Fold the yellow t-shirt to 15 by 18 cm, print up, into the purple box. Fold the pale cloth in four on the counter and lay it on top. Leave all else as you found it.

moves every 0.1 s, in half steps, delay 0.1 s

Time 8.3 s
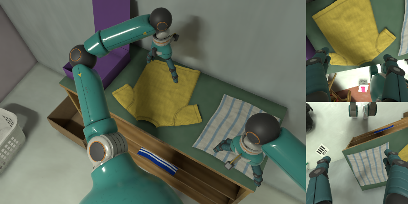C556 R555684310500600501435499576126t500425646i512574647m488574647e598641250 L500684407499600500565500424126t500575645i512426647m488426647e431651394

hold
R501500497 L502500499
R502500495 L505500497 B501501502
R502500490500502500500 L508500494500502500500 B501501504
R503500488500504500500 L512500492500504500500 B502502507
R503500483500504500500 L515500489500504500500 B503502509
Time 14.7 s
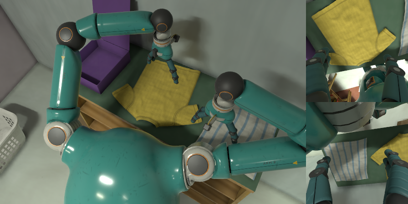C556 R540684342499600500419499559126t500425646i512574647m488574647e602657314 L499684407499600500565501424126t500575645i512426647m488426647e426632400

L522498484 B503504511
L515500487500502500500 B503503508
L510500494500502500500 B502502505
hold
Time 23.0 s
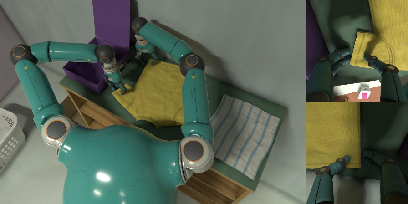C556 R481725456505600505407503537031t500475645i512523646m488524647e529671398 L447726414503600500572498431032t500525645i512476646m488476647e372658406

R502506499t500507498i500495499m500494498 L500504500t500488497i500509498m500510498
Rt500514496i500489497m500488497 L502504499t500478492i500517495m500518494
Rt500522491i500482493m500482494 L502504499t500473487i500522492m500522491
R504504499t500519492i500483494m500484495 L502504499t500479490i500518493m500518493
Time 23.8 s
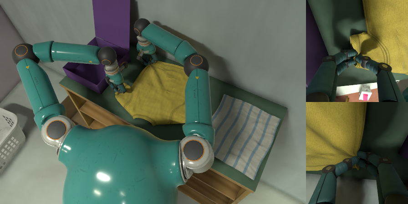C556 R482726456503600506407501537000t500495639i512508643m488506642e532672398 L448727413502600502572500431000t500505640i512492643m488493643e373658407

R504508499t500507498m500493498 Lt500499501i500503500m500503500
R504510499t500509496i500490496m500491496 L503506497t500495498i500507498m500507498
Rt500508497i500491497m500491497
R506508499t500514492i500485494m500486494 L503506497t500487494i500513495m500513495
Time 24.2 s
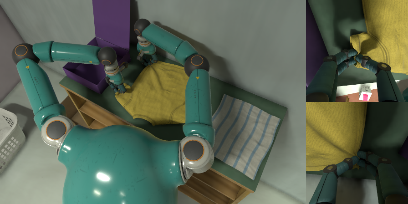C556 R482726456503600507407500537000t500496641i512508644m488507644e532672398 L448727413502600503572500431000t500505641i512492644m488492644e373658407

Rt500515491m500485493 Lt500486493i500514494m500514494
R506510499t500517490i500482493m500484492 L503506497t500482490i500517492m500517492
R506508499t500518489i500482492m500484492 L503506497t500481489i500518491m500518491
hold
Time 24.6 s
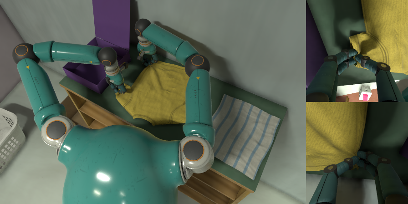C556 R482726455503600507407500537000t500496641i512508644m488505644e533672398 L448727413502600503572500431000t500504641i512493644m488493644e374658407

Ri500482492m500484492 Lm500519491
R504508499t500518489
hold
Rt500519489
hold
L502504499
Ri500481491m500483491
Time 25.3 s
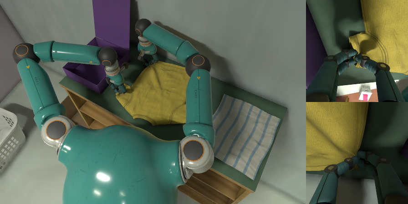C556 R483726455503600507407500537000t500496641i512508644m488505644e533672398 L449727412502600502572500431000t500504641i512493645m488493644e374658407

Rt500519488 L500506500
Li500519491
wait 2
R502508500500500500500 L500500500500500502500t500481488
R504504501500500502500 L502496500499500504500
R504500499499500504500 L504490501499500504500
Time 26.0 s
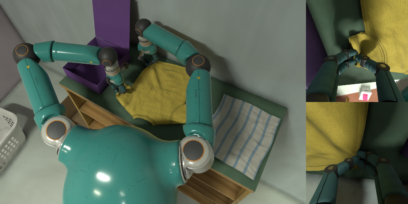C556 R483726455502600507407500537000t500496641i512507644m488505644e534672398 L449727412501600502572501431000t500504641i512493645m488493645e375658408

R504496499501500504500 L504484499501500504500m500519490
R502492499503500505500 L503478497501500506500
R502488499503500505500 L505476497501500506500
R504488499501500506500 L507476498502500509500
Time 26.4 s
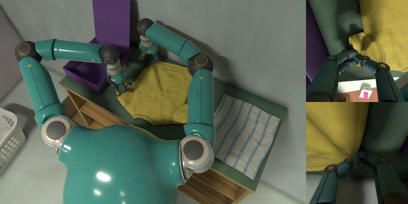C556 R484725455500600507407497537000t500496641i512507644m488504644e536672397 L449724412498600502572503431000t500504641i512493645m488494645e377656408

R504486499500498508500 L509476498502500509500
R505486497502498509500 L511476497502500509500
R505486495502500507500 L512476495500500508500
R507486496502500507500 L514474495502500509500
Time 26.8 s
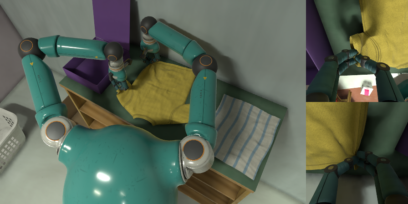C556 R484722455494599509407491536000t500496641i512507644m488504644e541671396 L451718412491600504572509431000t500504641i512493645m488494645e383652409

R509486498502500509500 L515476496502500509500
R511488497503500511500 L518476492503498511500
R512488495503498513500 L521478491505494512500
R514488493503498513500 L525480490507492512500e552472498
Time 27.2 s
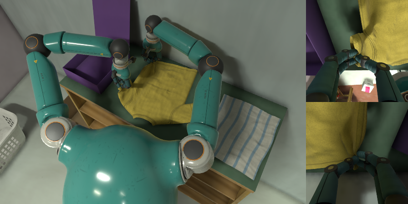C556 R486719454487599511408484536000t500496641i512507644m488504644e548671395 L454712410484599506571516432000t500504641i512493645m488494645e391648410

R516488494503500513500 L529480489507494512500
R518488492505500514500 L534480488507494512500
R518488492505500514500 L534482486505494512500
R518492492503500511500 L535486484505494512500
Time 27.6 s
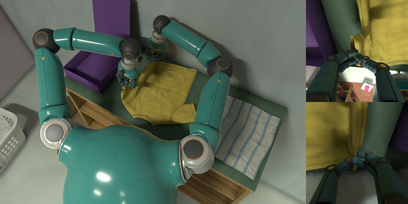C556 R490716452477596514410474535000t500496641i512507644m488504644e556672392 L461708408475596510573526437000t500504641i512493645m488494645e404643409

R518492492502498511500 L534486486506494510500
R518492494502498509500 L532488487504496507500
R516494494502500509500 L528490488504496507500
R512494495502500507500 L523492489503496505500
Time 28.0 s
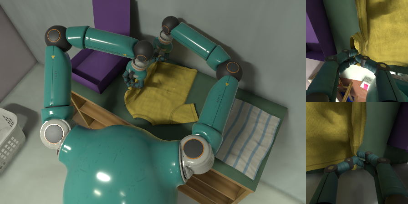C556 R493714451470594516412467534000t500496641i512507644m488504644e563674389 L468705405468594512573533440000t500504641i512493645m488494645e415641408

R509496496502500507500e521496489 L518494492503498505500
R505498497 L511496497
L504500499
hold
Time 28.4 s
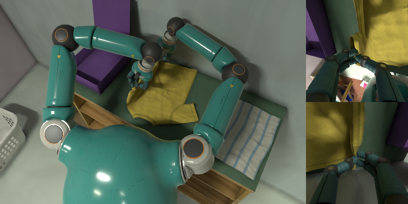C556 R495713450466593517413463533000t500496641i512507644m488504644e566673387 L471704404465593514573536442000t500504641i512493645m488494645e419640407

hold
hold
R502500499500500502500 L507500498501498502500
R506500499501500504500 L514500493503498505500
R509502498502500507500 L521502491505498505500
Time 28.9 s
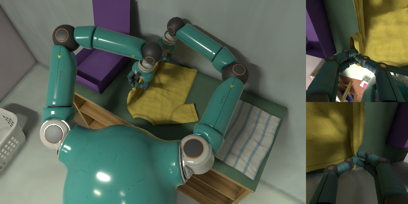C556 R495713450466593517414462533000t500496641i512507644m488504644e566673387 L471704404464592514573537443000t500504641i512493645m488494645e419640407

R511502497502500507500 L525502490505496505500
R512502495502500509500 L528504488504496507500
R512502495503500511500 L529506489506496510500e551496484
R512506495503500511500 L532510487506494510500e554496480
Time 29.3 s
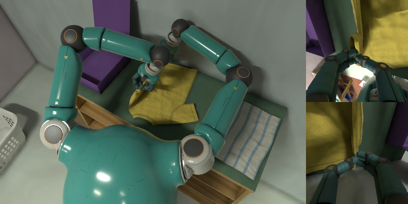C556 R497713449461590518416457533000t500496641i512507644m488504644e570675385 L476704402460590516573542446000t500504641i512493645m488494645e428640405

R512506495503500511500 L532510485508494510500e556502481
R512506495503500513500 L532512485508496510500
R511506497503500513500 L532512487508496510500
R511508497503500511500 L532514487508496510500
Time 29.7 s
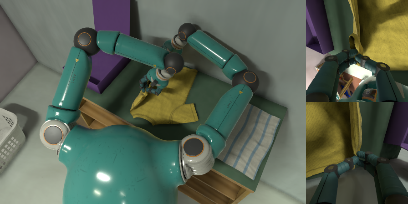C556 R499714448454586520420449532000t500496641i512507644m488504644e575678381 L483706399452586519571550451000t500504641i512493645m488494644e440640401

R509508496503500511500 L530518487506496510500
R507510496503500511500 L528522488506498510500
R505512497503498511500 L528526488506498510500
R507510498503500511500 L525526490506498508500
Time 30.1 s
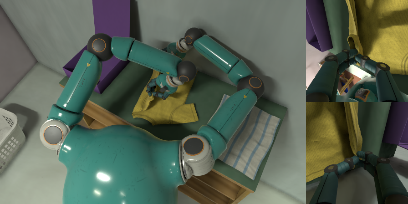C556 R501716448447581523424442530000t500496641i512507644m488504644e580682378 L489710396446581522568558455000t500504641i512493645m488494644e451643397

R507510498502500509500 L523528491504498507500i500519490
R504512499502500509500 L518526492504500507500
R502510499502500509500 L516524494504500507500
R502508499502500507500 L514520495503500505500
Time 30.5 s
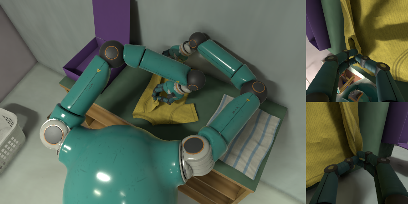C556 R502718447441577524429436529000t500496641i512507644m488504644e583685375 L494715394440577524565563458000t500504641i512493645m488494644e459648394

R502506499501500504500 L511518497501498504500
hold
L500504498500500500500
hold
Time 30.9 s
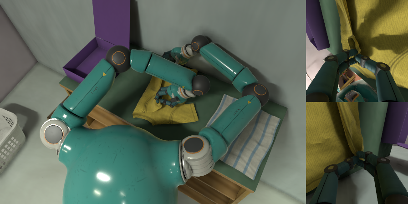C556 R503720447438575525431433528000t500496641i512507644m488504644e584687374 L496719394438574524563566460000t500504641i512493645m488494644e463652392

hold
hold
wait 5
R498502501 L498502501
R495504503502500500500 L495506503
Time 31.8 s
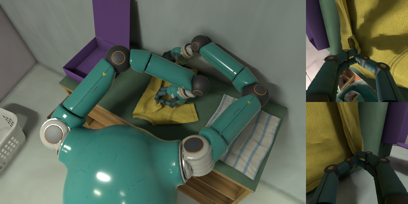C556 R502719447438575525431433528000t500496641i512507644m488504644e584687374 L496719393438575525563566460000t500504641i512493645m488494644e463652392

R493506502 L493510502
R491508502502498499500 L493510504
R491508504 L491510504
R491508504502500500500 L491510504502500500500
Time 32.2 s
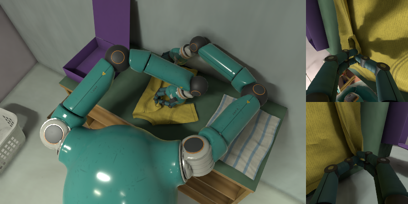C556 R501721448438575525430433527000t500496641i512507644m488504644e584688375 L495721394438575524563566460000t500504641i512493645m488494644e462652393

R493506502 L493510502
R494506501 L495508503
hold
hold
